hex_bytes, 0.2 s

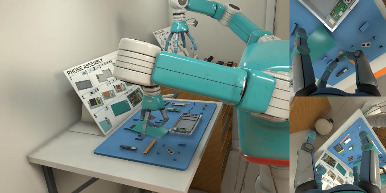R 153 213 1245, 0 100 0, -40 0 -91, 126, tips 0 -73 123, 72 0 123, 0 72 123, -72 0 123. L -1 416 839, 0 100 0, 89 0 -45, 8, tips 0 11 111, 90 0 114, 0 -10 111, -90 0 113. Base. Camera 480, -3 33 94, 100 9 0

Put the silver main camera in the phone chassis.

800800800800800800000800800800800800800800800800800800800A4487D7F77FE7F37EBF64800800800800800800800800800800800800800800800
